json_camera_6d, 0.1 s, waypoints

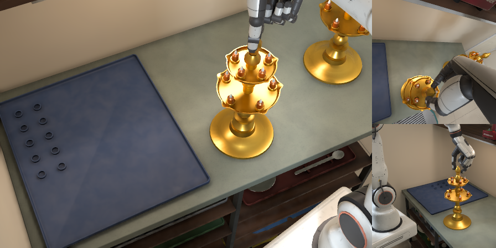R 154 -187 1124, -11 80 59, 29 -54 79, 13, tips 23 43 176, 22 91 178, 9 64 89, -15 61 80, -31 59 72. Base. Camera 1182, -1 -57 -82
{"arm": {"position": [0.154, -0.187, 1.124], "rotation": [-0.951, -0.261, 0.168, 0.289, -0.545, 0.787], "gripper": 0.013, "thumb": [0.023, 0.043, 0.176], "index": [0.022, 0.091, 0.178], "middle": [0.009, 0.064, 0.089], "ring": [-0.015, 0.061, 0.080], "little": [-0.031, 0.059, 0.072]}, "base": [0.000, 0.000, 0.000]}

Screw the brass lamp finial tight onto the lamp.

{"arm": {"position": [0.155, -0.186, 1.123], "rotation": [-0.588, -0.666, 0.459, 0.762, -0.265, 0.591], "gripper": 0.000, "thumb": [0.024, 0.050, 0.174], "index": [0.023, 0.081, 0.176], "middle": [0.009, 0.063, 0.090], "ring": [-0.015, 0.061, 0.079], "little": [-0.030, 0.059, 0.073]}, "base": [0.000, 0.000, 0.000]}
